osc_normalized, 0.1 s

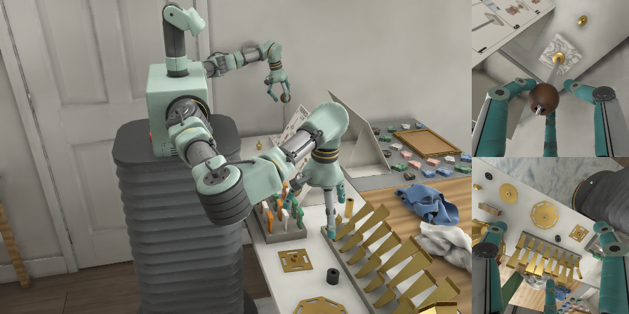R 336 -451 372, 0 0 -100, 0 100 0, 142, tips 0 -82 147, 71 41 147, -71 41 147. L 510 606 255, 23 -7 -97, -92 30 -24, 52, tips 0 33 147, 30 -17 147, -30 -17 147. Base. Camera 40 -1212 969, 11 87 -49, 99 -14 -3

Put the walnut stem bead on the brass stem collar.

[0.000, 0.000, 0.000, 0.000, 0.000, 0.000, -1.00, 0.000, 0.000, 0.000, 0.000, 0.000, 0.000, 0.000, 0.000, 0.000, -0.003, 0.002, -0.096, -0.013, -0.046, -0.001, 0.48, 0.000, 0.000, 0.000, -0.001, 0.000, -0.006, 0.000, 0.000, 0.000, 0.000, 0.000, 0.000]
